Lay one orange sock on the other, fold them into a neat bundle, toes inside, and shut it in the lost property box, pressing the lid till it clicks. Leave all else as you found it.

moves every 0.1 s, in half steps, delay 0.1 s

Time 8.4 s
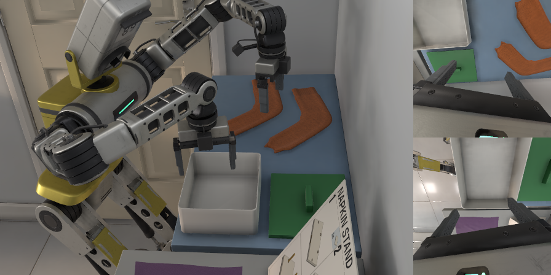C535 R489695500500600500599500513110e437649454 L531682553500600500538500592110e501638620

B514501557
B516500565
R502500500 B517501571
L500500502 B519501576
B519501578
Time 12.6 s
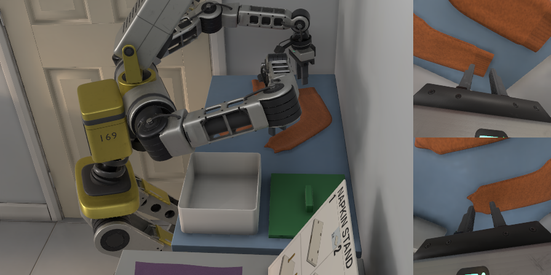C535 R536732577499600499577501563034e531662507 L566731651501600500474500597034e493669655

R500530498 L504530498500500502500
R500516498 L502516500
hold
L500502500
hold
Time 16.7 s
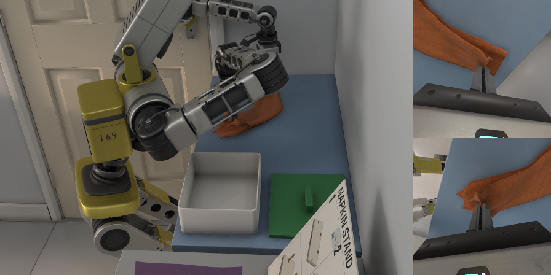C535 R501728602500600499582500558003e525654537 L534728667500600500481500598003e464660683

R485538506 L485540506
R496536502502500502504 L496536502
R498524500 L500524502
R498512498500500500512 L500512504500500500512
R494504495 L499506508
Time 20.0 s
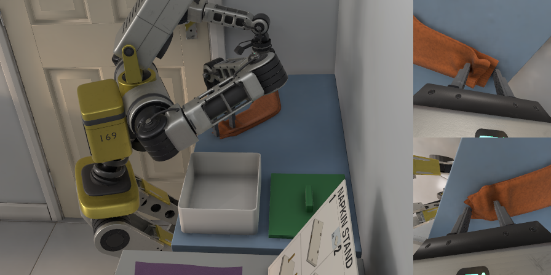C535 R496735599505600504581494559049e525655537 L532736672501600493485507599051e461666686

R506504505500500500490 L501504492
R509502507500500500490 L501504490502500502488
R511502507500500500490 L501502488
R513502507500500500490 L501504488500500502490
R511502507500500500490 L501504486500500500490
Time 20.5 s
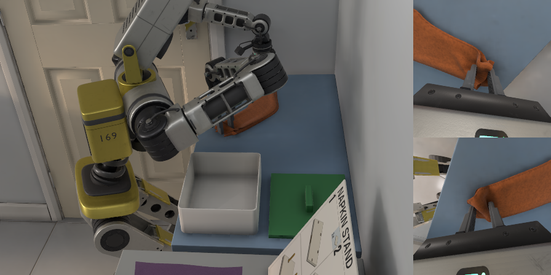C535 R498735600505600504581493559022e525655537 L532735669500600493485507599016e462666686

R511502507500500500490 L503504486500500500492
R511500507500500500490 L503502486500500500492
R511500507500500500494 L501502488
R508498505500500500495 L501502492
R504494504 L500502496
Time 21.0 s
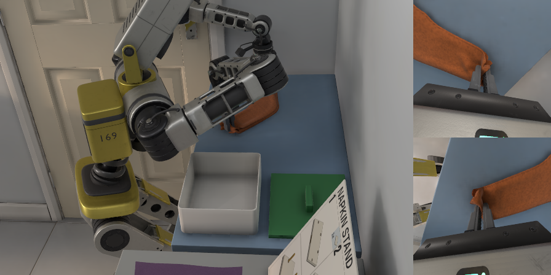C535 R501735602505600504581493559006e525656537 L532735667501600493485507599008e463665685

R506480505 L500502498
R508468505 L500500498
R508466505
R506474505
R502486502
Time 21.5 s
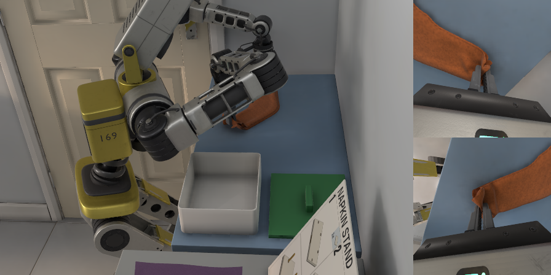C535 R502729603505600504581493559006e525653536 L533735666500600493485507599008e463665685

hold
hold
hold
hold
R509490507500486500500
R520476516504472500500
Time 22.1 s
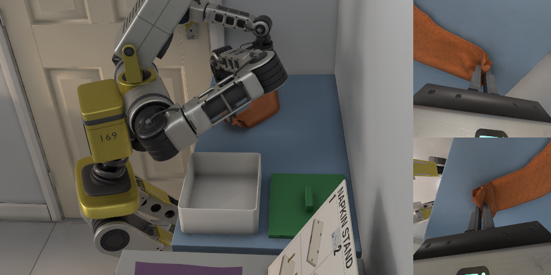C535 R503727604505600504578493562006e525653536 L532735666500600493485507599008e463665685

R535464528508464499500
R548460537515460494500
R557468550519462488500
R558482561524466484500
R547504569526466483500
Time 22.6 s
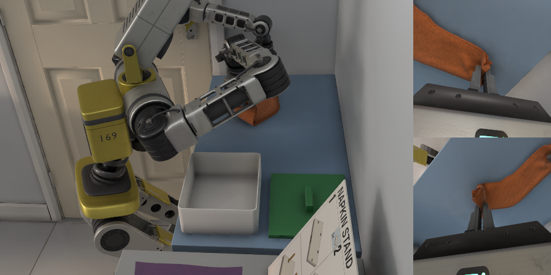C535 R516719615508598520553478582006e527656534 L533735666500600493485507599008e463665685

R536522572528468479500
R526540561526478481500
R517552546522486486510e505528513
R509546529515494492505
R504532517508498497514
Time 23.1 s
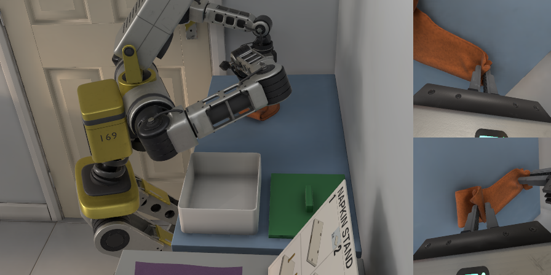C535 R523729629517590541533456583011e528663537 L533735666500600493485507599008e463665685

R503514512
R506504517
R512498536
R517494548 L500500500
R512474534 L500498500
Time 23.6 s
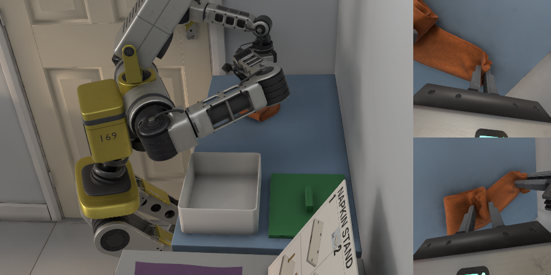C535 R525730636517589542533455583030e526666543 L533735666500600493485507599008e463665685

R502450502 L500492498
R486430460 L500480496
R473426429 L501470494e496480496
R473438429 L499468494
R478456443 L500474496
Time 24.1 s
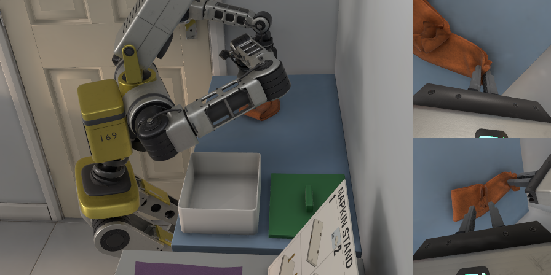C535 R521712625517589543533454583030e527656533 L532729665501600493485507599008e463662684

R487478470 L500488498
R495494489
L500500500
hold
R501500494498502500508 L500498498502502500500
R505498470496512504500 L501486490506510501500
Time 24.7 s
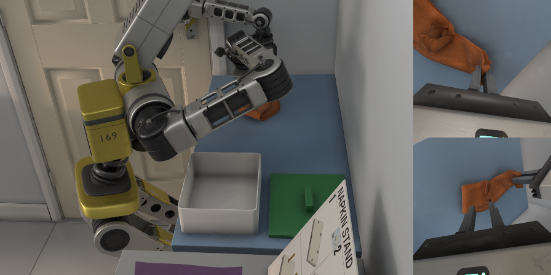C535 R520711622517589542533455583030e527654529 L532728665500600493485507599008e463661684

R513494437493526509518 L500472480510522499500
R519490397490540515500e500478426 L502456462514530498500
R524488370486552519516e496476405 L502450448517534496500
R526486356484558520500e491482394 L503452436515532496500
R524486352484558522515e484490392 L501462432512526497500
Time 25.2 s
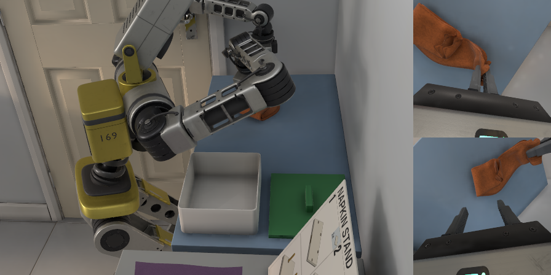C535 R524709598518594529563467570069e526650509 L533718656502600504509496600008e465654680

R522486352484558522500e478496391 L500472428510524499500
R522486353484560520515e471502394 L496482427510524499500
R524484354484560520500e465508398 L487494432510524497500
R521484357484556522511e462518403 L478504439510524497500
R517488375484550518500e464518422 L476514447510524499500
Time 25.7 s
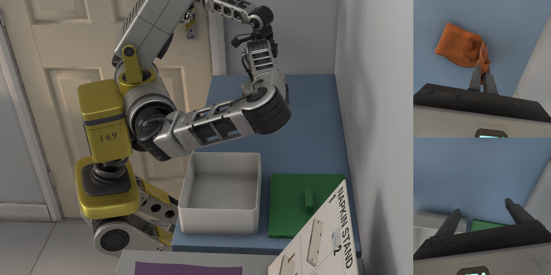C535 R530704555506600507597492524110e518651480 L530714636507599514532484593007e470648673

R515490401486540515500e468512442 L477526451510522499500
R508494441491524509500e481508468 L480538458510516499500
R505498476 L482544464510510499500
R502500496 L487548474506506499500
L492548483504502498512
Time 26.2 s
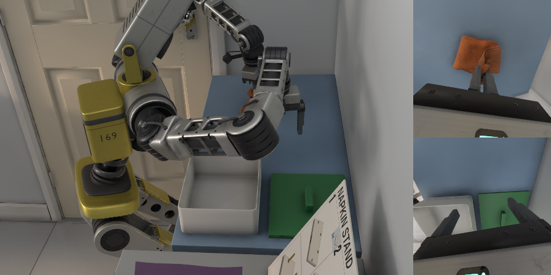C535 R532703541500600500600500505110e513654472 L525722626511597522544476586007e476648667

L495536489502500498500
L495520491500500498524
L492510485
L487504472
L479502451
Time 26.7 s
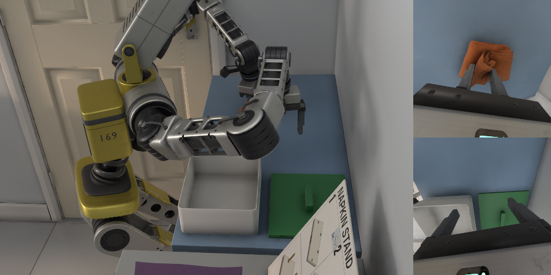C535 R532703541500600500600500505110e513654472 L522729621512597523544474586034e479650665

L470498438e520484462
L470480442
L477458455
L487446472
L495448487500500502500
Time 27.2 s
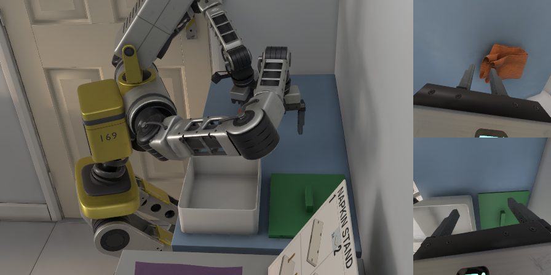C535 R532703541500600500600500505110e513654472 L516723609512597523544474586034e481644658

L498466498
hold
hold
hold
hold
L508494515498496500500
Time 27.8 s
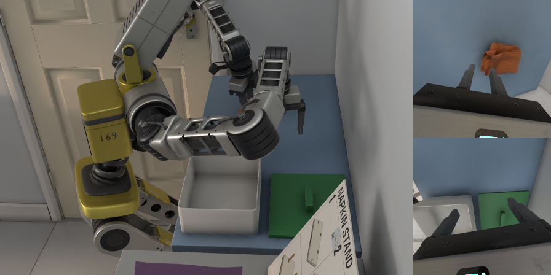C535 R532703541500600500600500505110e513654472 L516717608512597523544474586034e480643658

R500500502 L517484532496490502500
R499500508500502500500 L526472559492482501500
R496502518500506500500 L532466580488478501500e458506552
R491502547500512500500 L528468594488476503500e452510555
R487504579500520500500 L520474597488476503500e454514551
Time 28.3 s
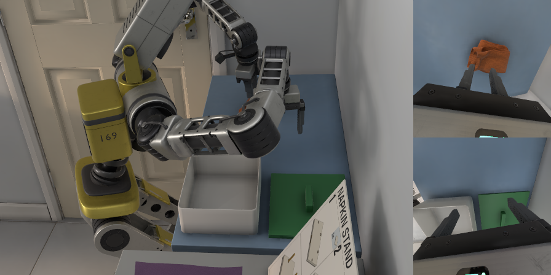C535 R531703546500600500600500500110e515652476 L522710624507598516530482594034e471645669

R485506605500526500500 L510480598488476503500
R481508619500530500500 L504484597490476503500
R479510624500532500500 L502488595490478503500
R479510624502532500500e513476622 L502488595490478503500
R481508625502530500500e503480623 L502488593490478501500
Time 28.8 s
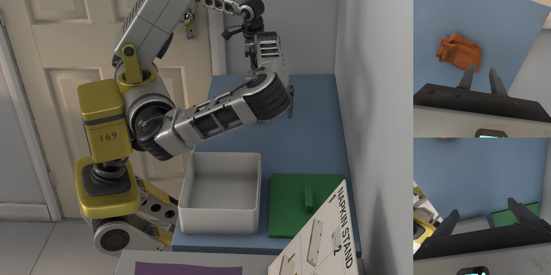C535 R526705577500600499596500473110e523644506 L524706650501600506509494599034e460650681

R483508625502530500500 L503488589492478501500
R488514625502524500500 L500490572494482501500
R497520624500518498500 L501494550494488501500
R505524619 L501496526
R510526610 L501498510500498500500
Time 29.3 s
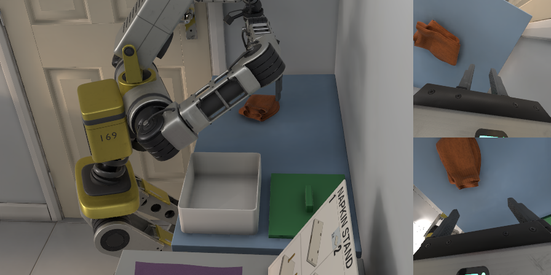C535 R524709607500600499590500456110e521647539 L525704667500600500496500600034e455654685

R511522582502500500500
R508514553
R505506525
hold
hold
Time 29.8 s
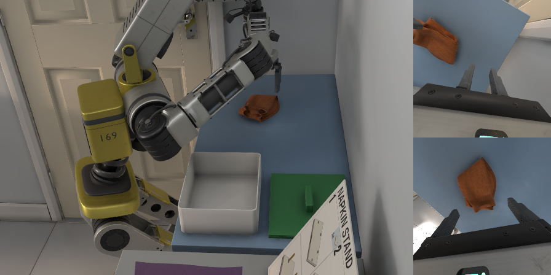C535 R526713623499600500590500455110e517653552 L525704667500600500495500600034e455654685

hold
hold
hold
R501522510500504500500
R502546520500506500500
R501566524500506500500
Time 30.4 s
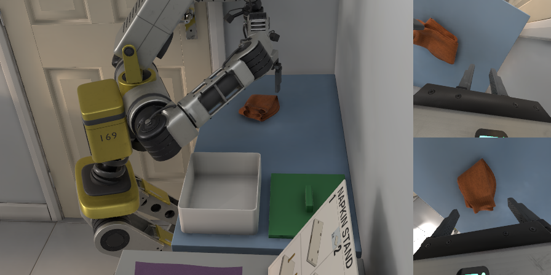C535 R526717625499600500588500453110e517655554 L525704667500600500495500600034e455654685

R502572520500506498500
R499568512
R500558504500502500500
R500542500
R500530500502500500469
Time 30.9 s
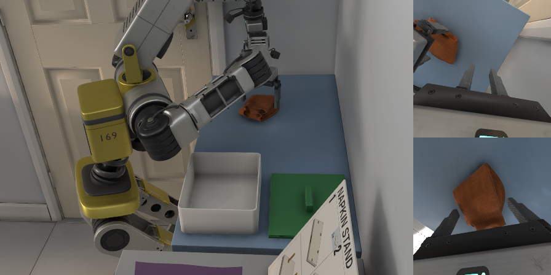C535 R526733628500600499587500451110e518664558 L525704667500600500495500600034e455654685

R500516500
R500506498500500500460
R498502496500500500490
R498502496500500500490
R498502498500500500490
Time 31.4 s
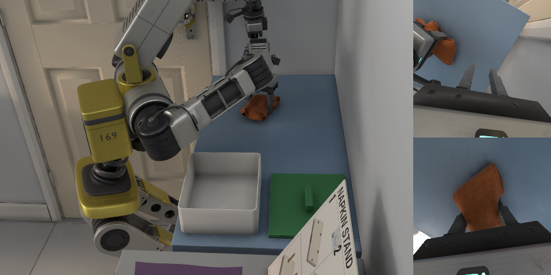C535 R526735627500600500587500451069e518665557 L525704667500600500495500600034e455654685

R498502498500500500490
R498502498500500500490
R500502500500500500490
R500502500500500500490
R500502500498500502490
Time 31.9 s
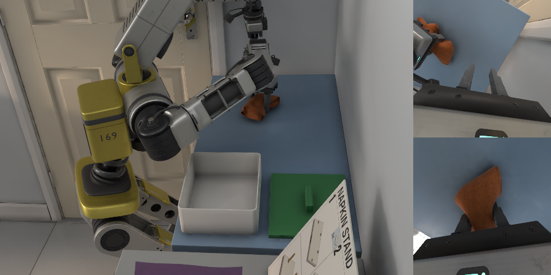C535 R526736627500600500587500451044e518664557 L525704667500600500495500600034e455654685

R500502500500500502490
R498502502500500500490
R498502500500500500490
R500502500500500500490
R500502500500500500490
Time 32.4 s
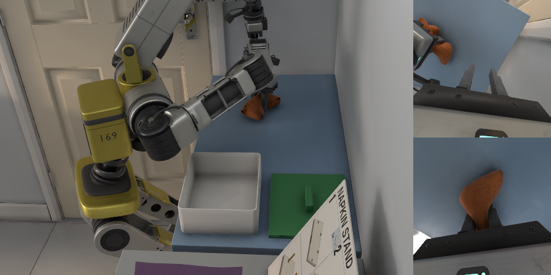C535 R526736627500600500587500451017e518665557 L525704667500600500495500600034e455654685

R500502500500500500491
R500502500500500500492
R500502500500500500493
R500496500500500500492
R500488500500500500493
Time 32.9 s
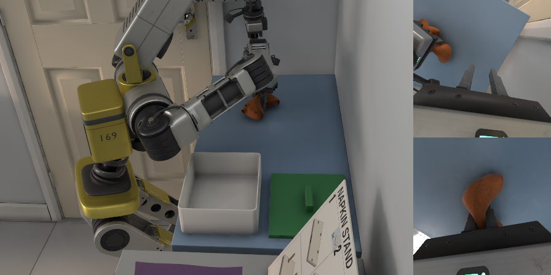C535 R526735627500600500587500451014e518664557 L525704667500600500495500600034e455654685

R500470502e494480499
R500448502e490468497
R500440500 Le500492496
R500446500
R500464500
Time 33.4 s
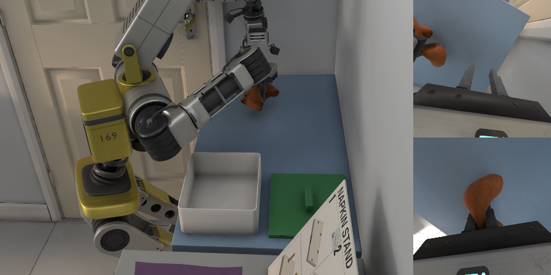C535 R526722627500600500587500451014e517658556 L525704667500600500495500600034e455653685

R500484500
hold
hold
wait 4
R498488486
R496474465
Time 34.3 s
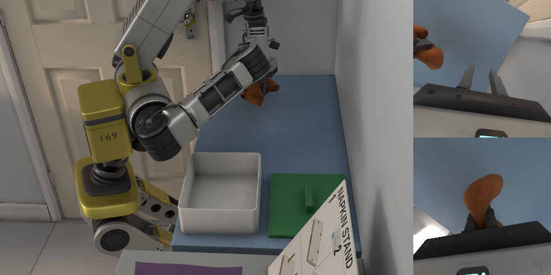C535 R525721626500600500587500451014e517656555 L525704667500600500495500600034e455653685

R494452439500498500500
R489438418500492502500
R480440405500478502500
R472454402498462502500
R466468406498446500500
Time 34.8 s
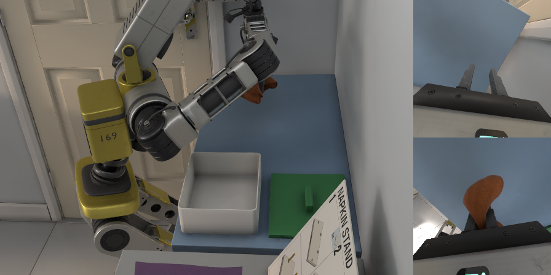C535 R521707605500600501594500465014e521645533 L525704667500600500495500600034e455653685

R462478407498436500500
R460482407498430502500
R459482409498430502500e503496416
R461482413500432502500
R463484418500436500500
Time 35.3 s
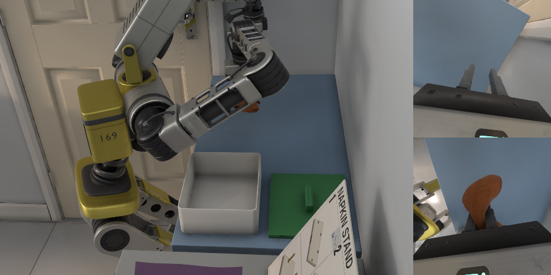C535 R510702581500600501597500523014e523643510 L525704667500600500495500600034e455653685

R473490437498450500500
R482492460498468502500
R492496481498482502500
hold
hold
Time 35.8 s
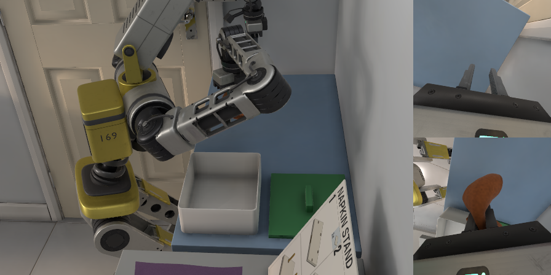C535 R506700571500600500588500548014e522645501 L525704667500600500495500600034e455653685

hold
hold
hold
B500500498
B500500496
R500500500500498500500 B500500494
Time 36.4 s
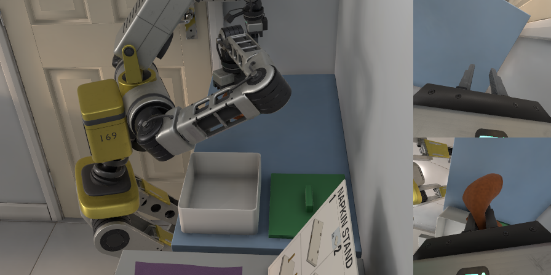C535 R506700571500600500588500547014e522645501 L526704666500600500496500600034e456653685

B500500492
B500500490
B500500488
B500500486
B500500485
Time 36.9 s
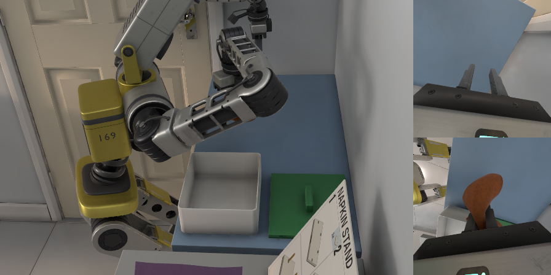C535 R506700568500600500590500544014e519645497 L529704663500600500500500600034e460653684

B500500484
B500500484
B500500483
B500500483
B500500483
